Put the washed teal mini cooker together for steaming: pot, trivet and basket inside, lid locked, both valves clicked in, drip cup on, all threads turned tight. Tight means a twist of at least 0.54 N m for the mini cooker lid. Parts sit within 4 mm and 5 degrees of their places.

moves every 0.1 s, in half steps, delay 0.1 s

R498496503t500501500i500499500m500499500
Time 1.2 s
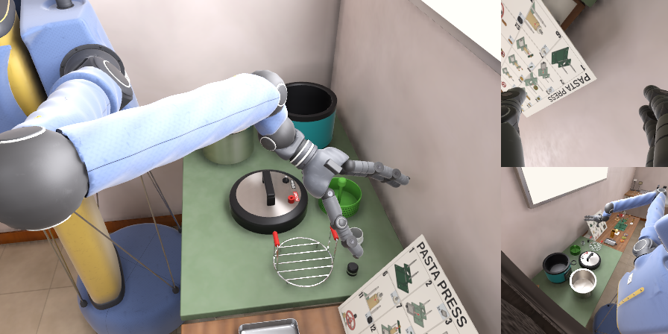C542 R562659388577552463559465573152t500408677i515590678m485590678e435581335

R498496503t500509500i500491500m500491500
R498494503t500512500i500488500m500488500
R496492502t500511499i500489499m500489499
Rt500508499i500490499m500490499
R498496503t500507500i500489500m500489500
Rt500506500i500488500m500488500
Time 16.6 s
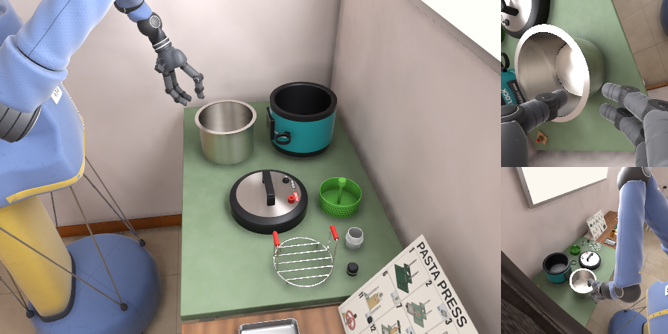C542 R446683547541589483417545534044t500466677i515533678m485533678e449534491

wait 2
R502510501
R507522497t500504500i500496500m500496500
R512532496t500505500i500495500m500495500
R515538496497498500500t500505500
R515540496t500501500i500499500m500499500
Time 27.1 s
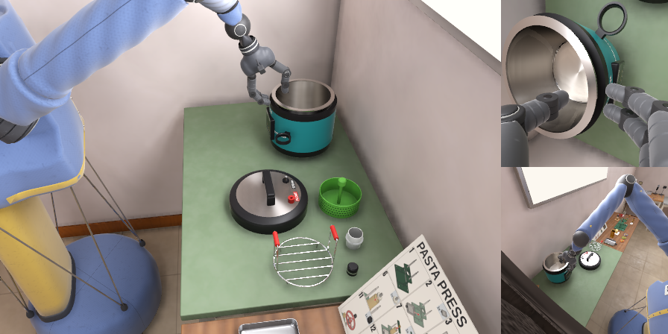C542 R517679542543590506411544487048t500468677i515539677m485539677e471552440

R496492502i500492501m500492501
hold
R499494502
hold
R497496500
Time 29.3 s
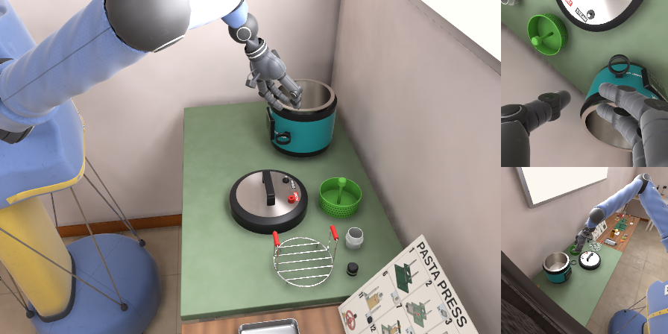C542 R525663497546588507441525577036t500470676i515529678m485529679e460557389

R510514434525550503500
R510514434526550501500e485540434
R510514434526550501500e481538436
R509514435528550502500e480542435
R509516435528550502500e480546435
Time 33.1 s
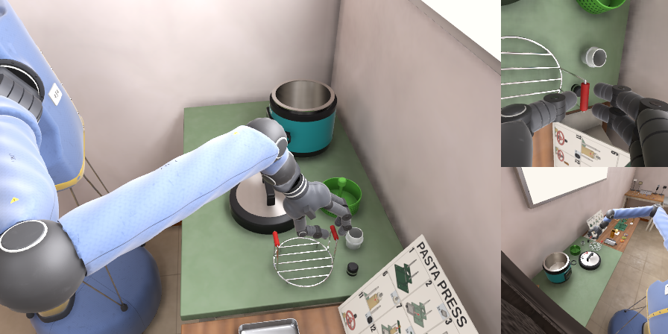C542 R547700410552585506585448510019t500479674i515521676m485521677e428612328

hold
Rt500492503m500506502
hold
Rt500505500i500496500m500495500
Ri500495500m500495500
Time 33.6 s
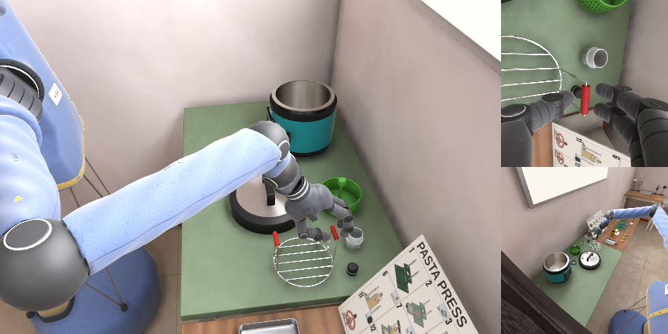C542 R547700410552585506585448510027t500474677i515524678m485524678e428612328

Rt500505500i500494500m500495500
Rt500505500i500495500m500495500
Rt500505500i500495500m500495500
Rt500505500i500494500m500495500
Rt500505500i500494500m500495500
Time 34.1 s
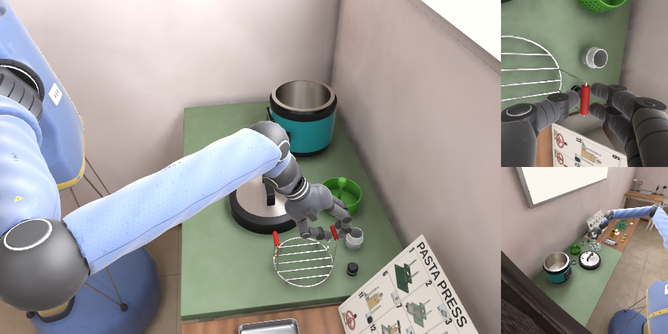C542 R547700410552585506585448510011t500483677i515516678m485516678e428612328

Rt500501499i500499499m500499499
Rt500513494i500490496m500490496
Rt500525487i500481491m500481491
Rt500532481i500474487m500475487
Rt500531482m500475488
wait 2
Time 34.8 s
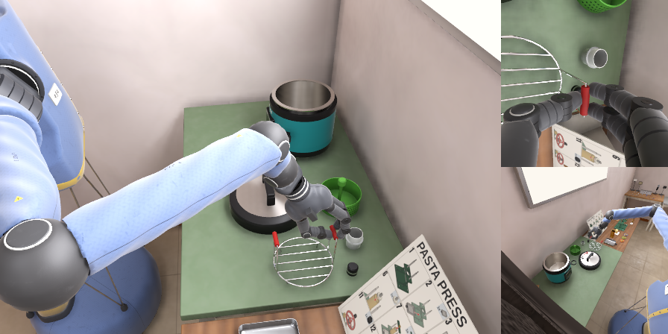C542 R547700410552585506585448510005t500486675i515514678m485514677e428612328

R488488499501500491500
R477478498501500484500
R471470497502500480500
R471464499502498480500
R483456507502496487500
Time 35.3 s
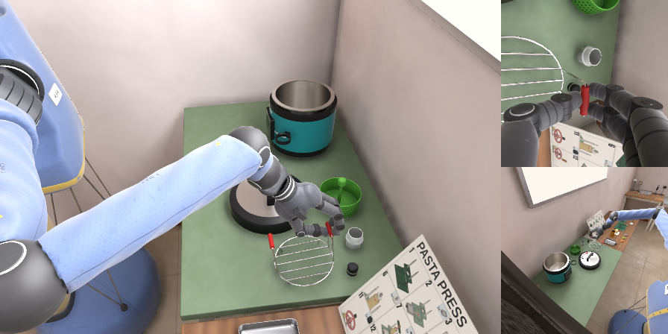C542 R542695410563577507577436509005t500486675i515513677m485514677e417619321

R493444520501494496500
R500432542500490500500
R501428564499486502500
R500428580499482502500e538456526
R501432589500478500500e537454528
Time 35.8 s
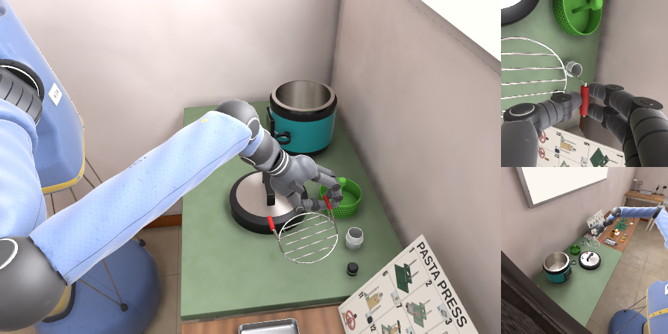C542 R543678423563576515574435518005t500486675i515513677m485513677e423612325

R500438590500474500500
R500444595500472500500
R498448597502470501500
R498450597502470501500e536466532
R497452595500468500500e535462534
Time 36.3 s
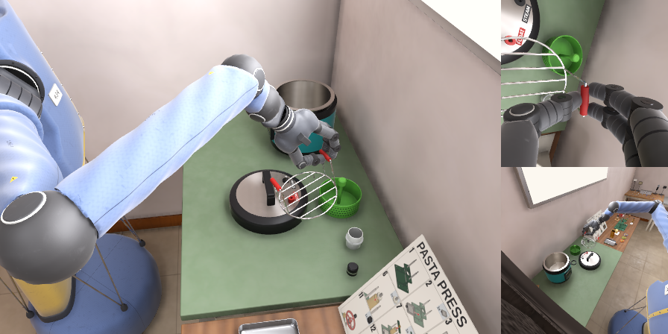C542 R543663449557576531567435536005t500486675i515513677m485513677e434601334

R496452597501466498500e531468532
R496454597501464498500
R495454599502464501500
R495456599502464501500e540470547
R493456600500462500500e539468549
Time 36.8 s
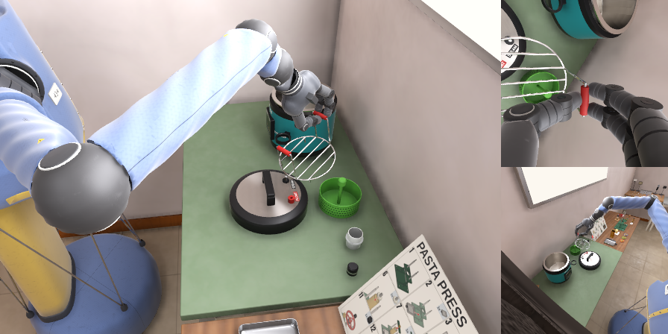C542 R543652477544576548551435556005t500486675i515513677m485513677e445590346

R492456599500462500500e541470553
R492458599502462501500e542472556
R492458602503462500500e543472561
R492458602501462498500e544472567
R492460602500464500500e545472575
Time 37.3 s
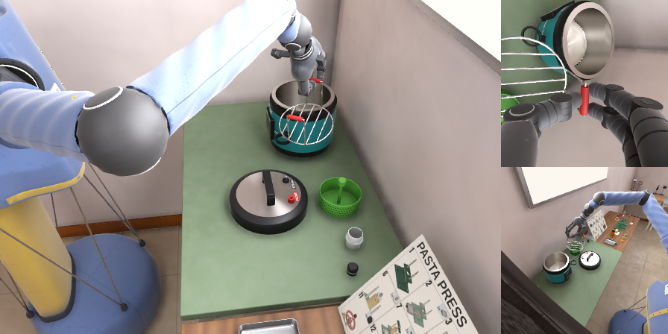C542 R541641505524576560528435571005t500486675i515513677m485513677e457580363

R492462602500466500500e544474580
R492464602501466498500e542476583
R491464604501466498500e542474590
R493470605500470500500e540476596
R493474607500472500500e539482601
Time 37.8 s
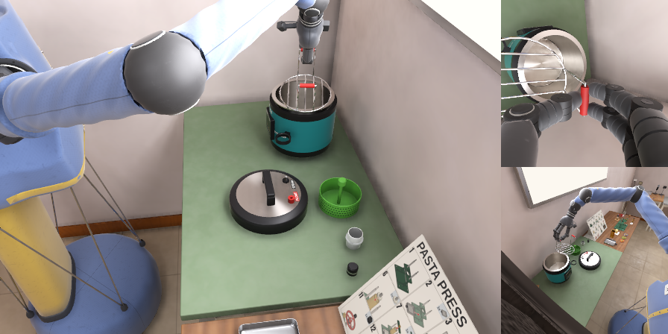C542 R539632534503576565504435576005t500486675i515513677m485513677e469571388

R496486607500476500500e535488600
R496498600502480501500e533496596
R497518578501484498500e529508574
R498534555501490498500e523518550
R498536528501494498500
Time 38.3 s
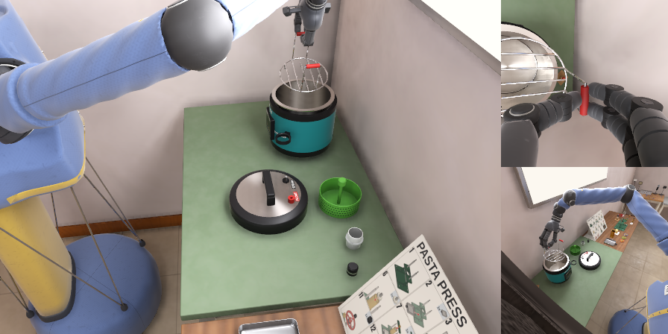C542 R539635558491576564490435575005t500486675i515513677m485513677e477570411

R496528509
R494514501500500500500
hold
hold
R499506494
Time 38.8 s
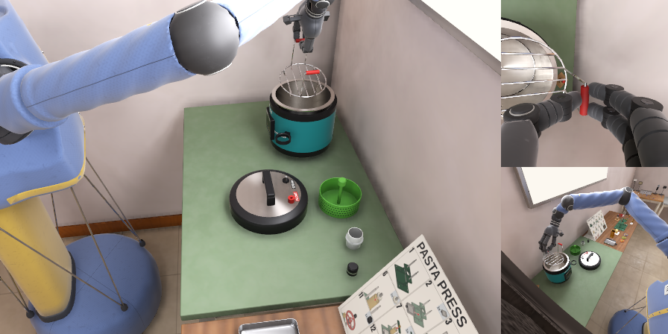C542 R539640559490576564489435575005t500486675i515513677m485513677e478573412

R499520487
R499538487501502498500
R498552496
R497564500e513532499
R498564503496500499500
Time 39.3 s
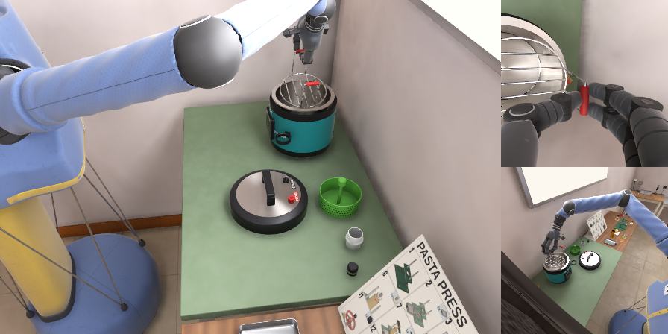C542 R539652557491576565490434575005t500486675i515513677m485513677e480579409

R495562511491500499500
R492564519485500497500
R494560523482500497500
R495556518482500497500e510496558
R496552509485502497500e508498547
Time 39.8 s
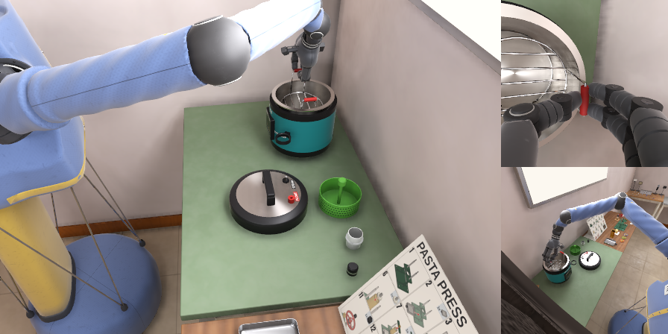C542 R539671560492583555489445582005t500486675i515513677m485513677e483580420

R496544502488502496500e509506533
R497538498490500498500e508508527
R497530500491500499500e506506523
R496520502497500498500e505510513
R496514502503500500500e506518499
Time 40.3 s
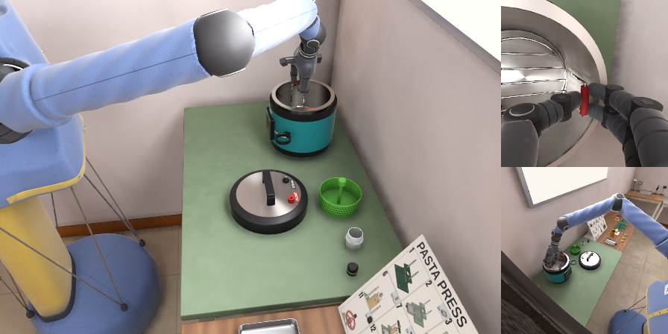C542 R539681560494587549488451586005t500486675i515513677m485513677e484581425

R498510499512500501500
R498506499520500502500
R498506499527500504500
R499506502528500505500
R498506503531500505500
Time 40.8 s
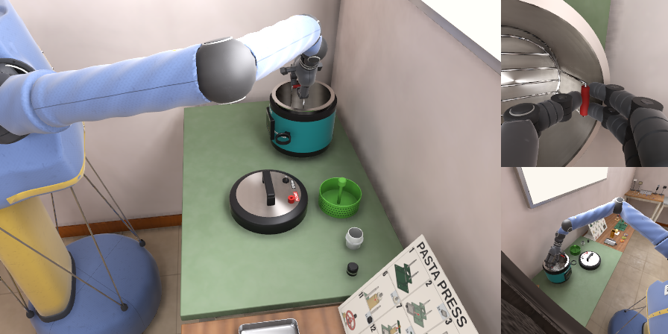C542 R539683560492577564490436576005t500487675i515514678m485514677e485594413

R497506505533500506500
R496506502533500506500t500529484i500474487m500474487
R496506502531498505500e497574452
R498506503527498504500
R498504503520500502500
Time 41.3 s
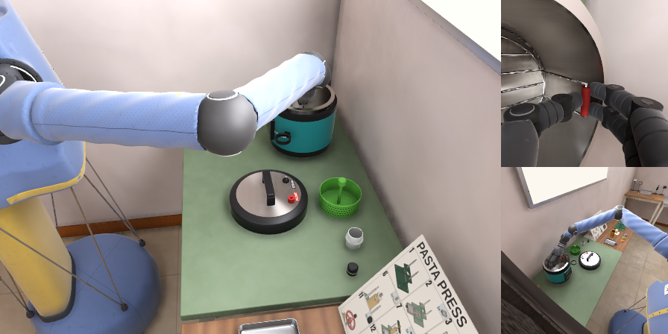C542 R539685561488556582492417556004t500487674i515514678m485514678e485612400

R496502502512500501500
R496498502504500501500
Rt500527485i500473486m500473486
hold
hold
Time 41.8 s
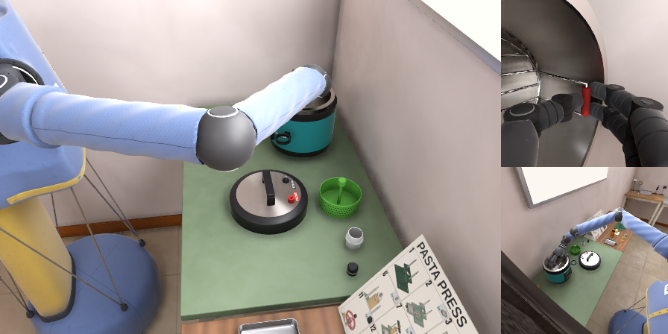C542 R538685561488552585493415552004t500488674i515515678m485515678e484615397

Rt500521490i500479490m500479490
R498496499t500507497i500493497m500492497
R498494496t500499500i500501500m500501500
R498494496t500498500i500502500m500502500
Rt500498500
hold
Rt500499500
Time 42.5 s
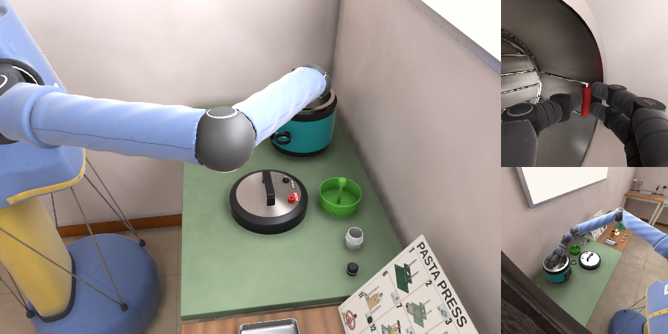C542 R538685560488552585493415551010t500485675i515518679m485518679e484615397

hold
hold
Ri500501500m500501500
R498498499t500498501
Rt500497502
Rt500497502
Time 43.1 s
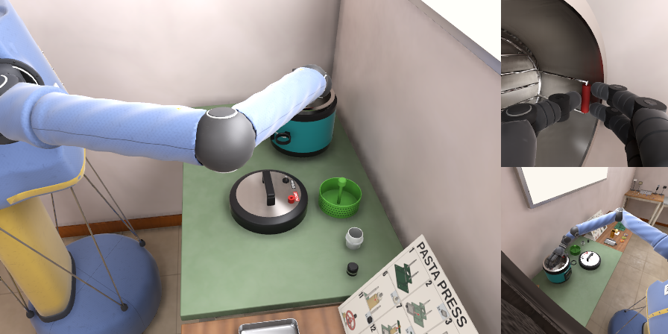C542 R539685560488552585493415551013t500483675i515518679m485518678e484615397

Rt500498501
hold
Rt500499500
R498488499t500499500
R497474493
R499454487499496492500t500492500i500508499m500508499e494472491
R501432481497492481500t500486500i500514499m500514499e490446490
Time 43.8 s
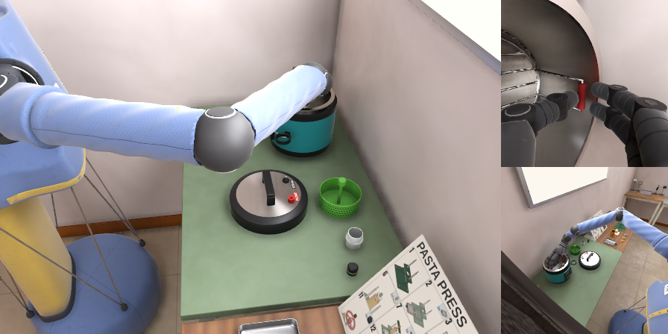C542 R539680558489552584490415552018t500479676i515519678m485520678e483612395

R501416474493486468500t500487500i500513500m500513500e484422489
R500412466488480458500e480414491
R503416458486476451500e474406489
R504432452482474449500e472412491
R507448449482472449500e471420492
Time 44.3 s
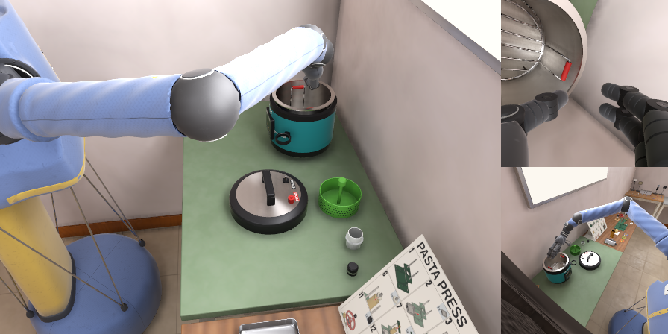C542 R540659548497564577449433554044t500466677i515532678m485532678e476588391

R509462445481470450500
R507472444480470452500
R507484444479470456500
R507494444479468456500
R508502447477466457500e483470493
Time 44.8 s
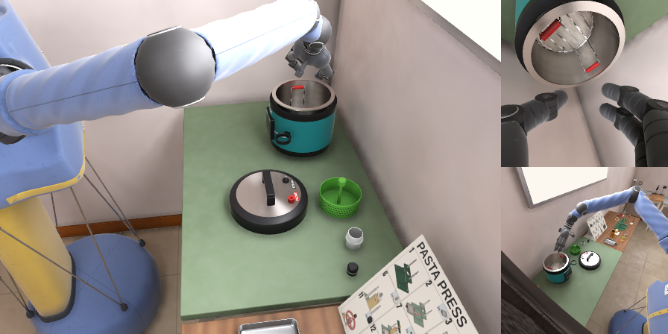C542 R543654531508575565413474541044t500466677i515532678m485532678e468571387

R507508449475466458500e487482494
R506512450475466458500e491494491
R507514451474464460500e493496493
R506518453471464461500e499504494
R505520455470464462500e501504496
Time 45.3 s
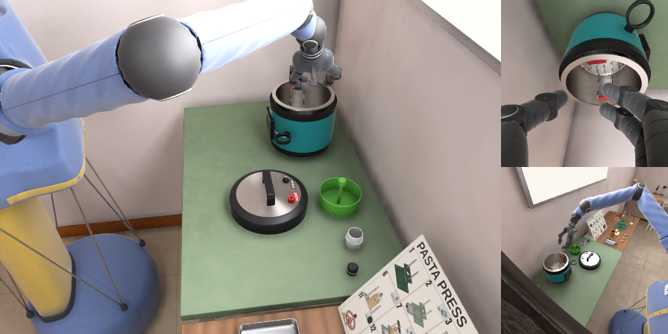C542 R546658516519584551402517509044t500466677i515532678m485532678e465568384

R504522456469462464500e502508494
R505524457470462467500e501502498
R505526457469462468500e501506498
R506526460469462468500e504512498
R505528457467462470500e502502501
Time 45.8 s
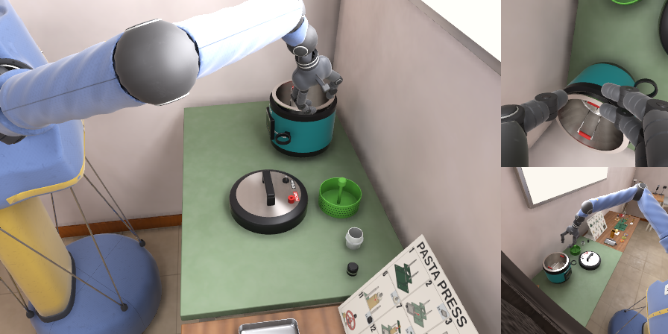C542 R549666504531588535417543466044t500466677i515532678m485532678e464570382

R505528455463462472500e504506501
R505528457462462474500e508518496
R506532453464460475500e509528491
R507534451463460476500e509534487
R507536449460462477500e514546488
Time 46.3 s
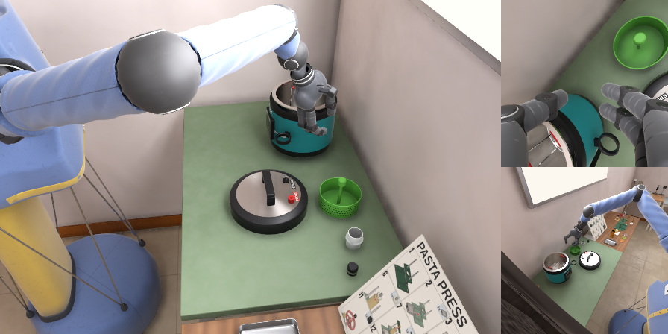C542 R551675490543588519449541424044t500466677i515532678m485532678e465574380

R508538447459462479500e510534492
R510542444459462481500e508534489
R512544438458464483500e509542484
R513550433461468485500
R512552438466472489500
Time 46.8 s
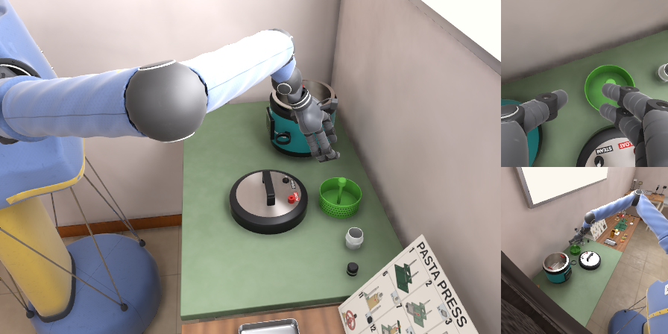C542 R555688472553585503486512402044t500466677i515532678m485532678e466583375

R510542454476480493500e504546481
R509532472486490495500e507550483
R506520487492496497500e506528495
Re504512501
R496498502
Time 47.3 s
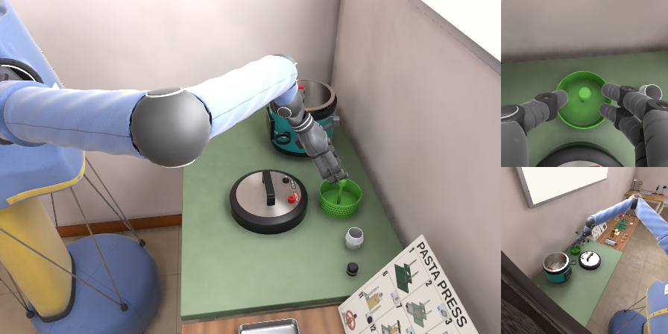C542 R558696465556583498496499400044t500466677i515532678m485532678e467590373

hold
hold
R503510502
R508526503t500503500i500497500m500497500
R512538501503502500500t500507499i500494499m500495499
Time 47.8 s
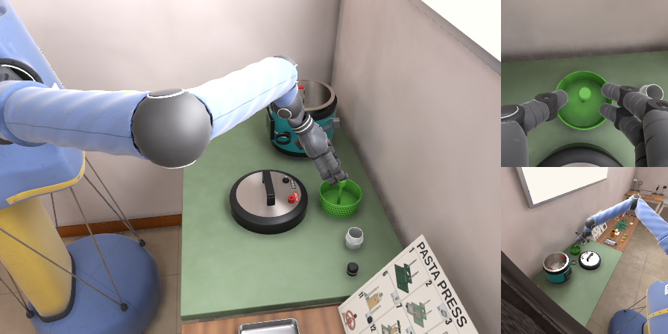C542 R559699465556583498496500400043t500466677i515532678m485532678e468592374

R514540500t500503500i500498500m500498500
R512532501t500508498i500493499m500493499
R506522502t500498500i500501500m500501500
R502508501
Rt500496501
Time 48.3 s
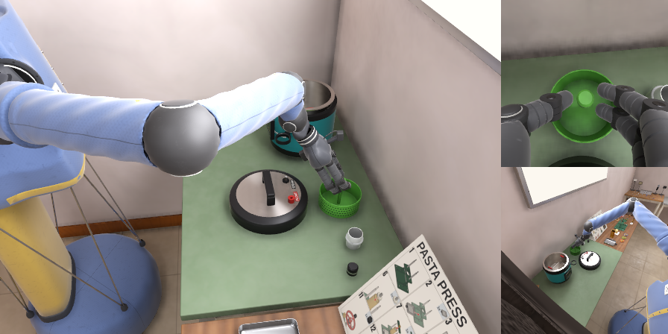C542 R562708465556583498495501400035t500471676i515528678m485528678e470597374

hold
hold
R499498502t500503500i500496500m500497500
Rt500504500m500496500
Rt500504500i500496500
Rt500504500i500496500m500496500
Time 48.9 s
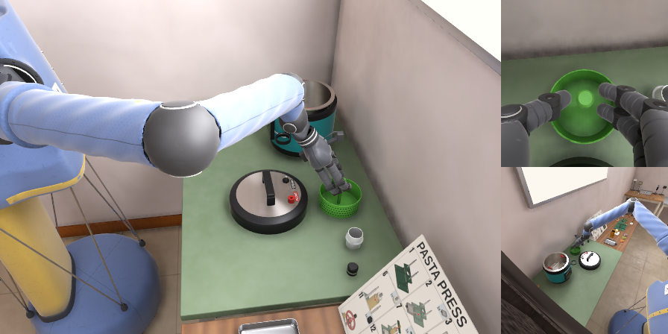C542 R562708465556583498495501400032t500472676i515526678m485527678e470597374

Rt500504500i500496500m500496500
Rt500504500i500496500m500496500
Rt500504500i500496500m500496500
Rt500504500i500496500m500496500
Rt500504500i500496500m500496500
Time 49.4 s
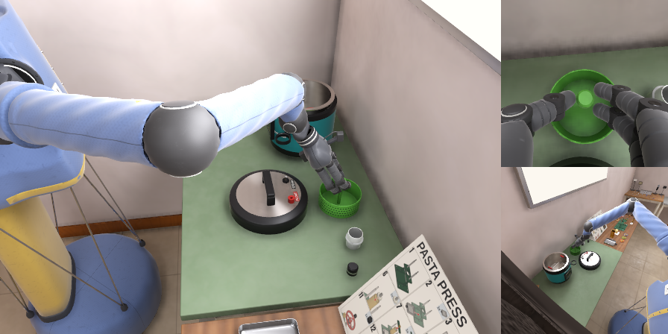C542 R562708465556583498495501400021t500478676i515521678m485522678e470597374

Rt500504500i500496500m500496500
Rt500499500i500501500m500496500
Rt500503499i500497499m500498500
Rt500511496i500491497m500493498
Rt500519492i500486495m500488495
Rt500515494i500489496m500490496
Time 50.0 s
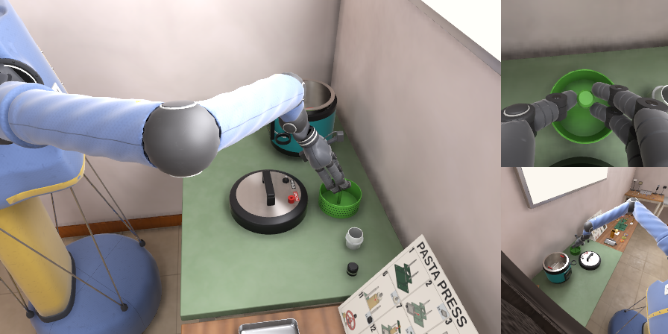C542 R562708465556583498495501400015t500481676i515518678m485518678e470597374

Ri500488496m500489496
hold
hold
R497480500e499492502
R496462502
R497440505500498500500t500516493i500487495m500488495
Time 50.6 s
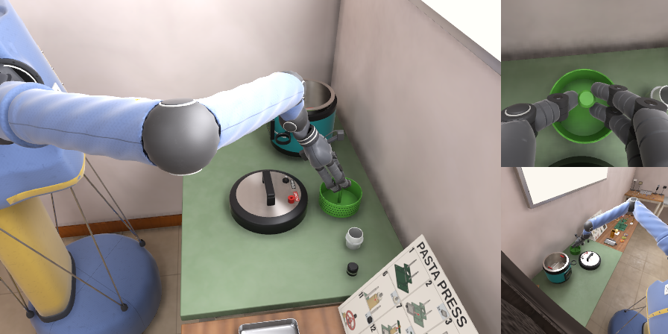C542 R562704465556583498495501400014t500481676i515518678m485518678e469595374

R495424507500496500500
R494408513500494500500t500518492i500485494m500486494e486466495
R491398523498490499500t500519492i500483494m500485494e486458500
R488396538498488499500e490458508
R485404546499488502500i500484494e494462513
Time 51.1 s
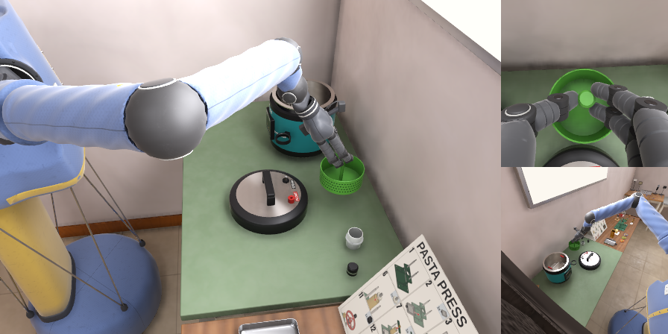C542 R561680470557582502503501400013t500482676i515517678m485517677e465584373

R483410556499486502500e498462520
R479416566500486500500e500464524
R477422572500486500500e503466531
R475430578500484500500e505468535
R475436585500482500500e507470539
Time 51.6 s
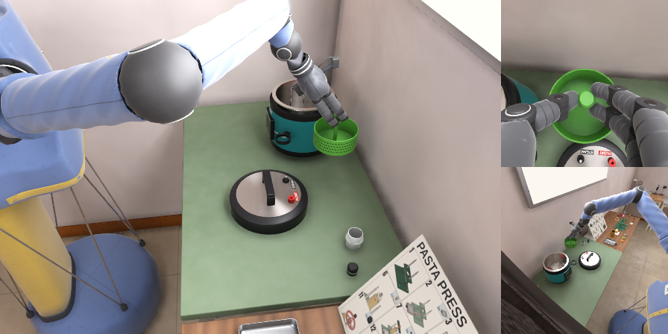C542 R556659488556583510517501401013t500482676i515517678m485517677e465573381

R473442588500482500500e509472543
R471448590500482500500e511476547
R470454591500484500500e511478547
R470456596503484500500e512478552
R471462597502484501500e511478554
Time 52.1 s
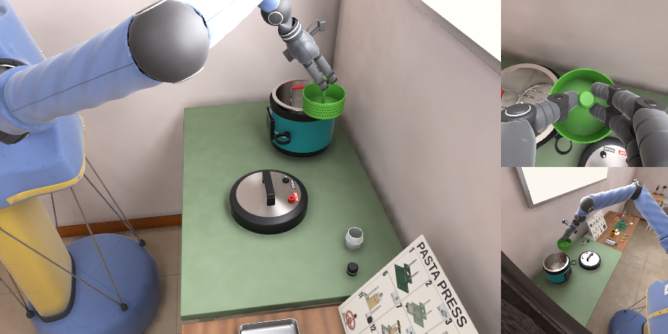C542 R548646513553583519533501405013t500482676i515517678m485517677e468564396

R471468597500484500500
R468478598500486500500
R471494594501490498500
R474510587501490498500
R478530563500492500500
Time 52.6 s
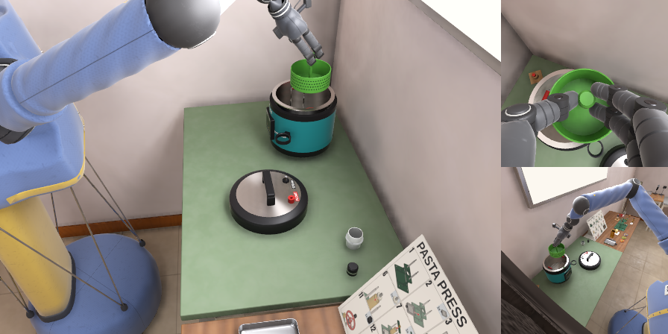C542 R542643539551583525543500410013t500482676i515517678m485517677e472560414

R485546539502494501500e517522524
R493544517
R494530505501498498500
R494514501
hold
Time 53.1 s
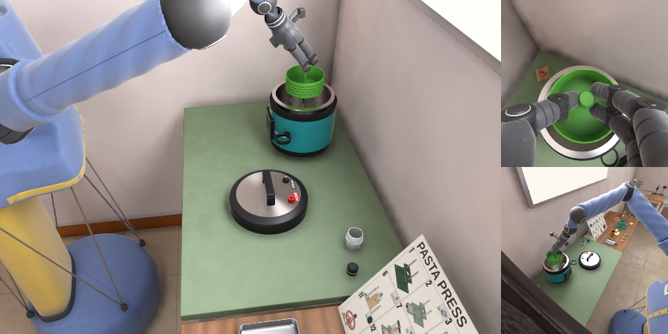C542 R540653544550582527546501411013t500482676i515517678m485517677e475564417

hold
R498506503497500500500
R498520506493500503500
R498538506
R498550503
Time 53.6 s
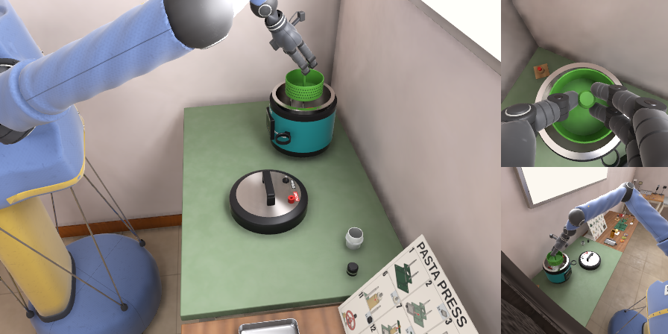C542 R540658545549584524546499411013t500482676i515517678m485517677e477565420

R496558499
R496560499
R497560500e516534501
R497560500e515532503
R496554502
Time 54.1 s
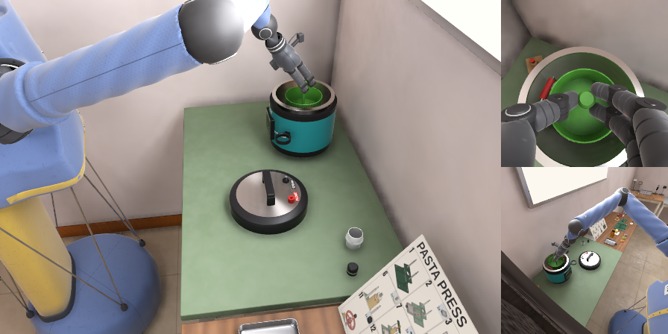C542 R540675545549584524546499411013t500482676i515517678m485517677e481574421

R496548502
R497534500
R497524500
R496516502
R496512502
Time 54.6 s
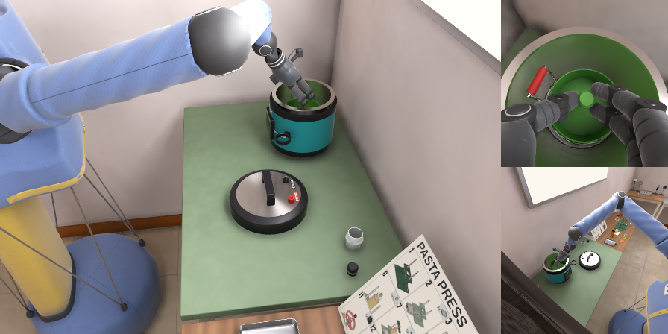C542 R540685545549584524546499411013t500482676i515517678m485517677e483579422

R497506500
hold
R497498500
hold
Rt500514495i500487495m500488496
Rt500505499i500496499m500496499
Rt500499500i500501500m500501500
Rt500498500i500502500m500502500
Rt500497500i500503500m500503500
